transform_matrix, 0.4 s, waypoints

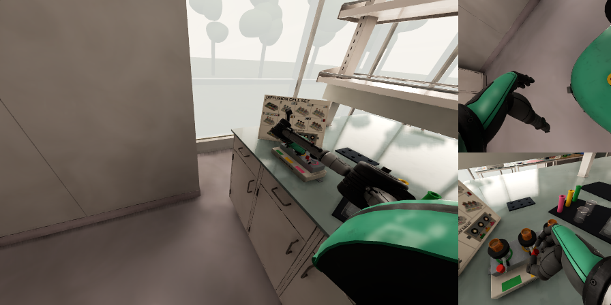R 494 -702 957, 42 -49 -77, -77 -64 -1, 12, tips 17 28 106, 17 66 108, 6 44 71, -10 40 61, -22 40 55. L 131 312 419, -13 16 -98, -99 7 14, 96, tips 15 12 123, 21 -106 124, 4 -106 125, -13 -107 122, -28 -104 102. Base. Head -32 28. Camera 123 -48 1338, 70 -47 -55, -53 -85 5
right matrix: 0.488 -0.767 0.417 0.494 -0.594 -0.642 -0.485 -0.702 0.639 -0.011 -0.769 0.957; gripper: 0.012; thumb: 0.017 0.028 0.106; index: 0.017 0.066 0.108; middle: 0.006 0.044 0.071; ring: -0.010 0.040 0.061; little: -0.022 0.040 0.055
left matrix: -0.087 -0.987 -0.131 0.131 -0.985 0.066 0.161 0.312 -0.151 0.143 -0.978 0.419; gripper: 0.096; thumb: 0.015 0.012 0.123; index: 0.021 -0.106 0.124; middle: 0.004 -0.106 0.125; ring: -0.013 -0.107 0.122; little: -0.028 -0.104 0.102
base: 0.000 0.000 0.000
head: -0.558 0.490

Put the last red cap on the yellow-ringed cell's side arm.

right matrix: 0.514 -0.744 0.427 0.494 -0.579 -0.669 -0.466 -0.702 0.632 -0.008 -0.775 0.986; gripper: 0.011; thumb: 0.017 0.029 0.106; index: 0.017 0.065 0.108; middle: 0.006 0.043 0.074; ring: -0.010 0.040 0.064; little: -0.021 0.039 0.059
left matrix: -0.087 -0.988 -0.131 0.131 -0.985 0.066 0.161 0.312 -0.151 0.143 -0.978 0.419
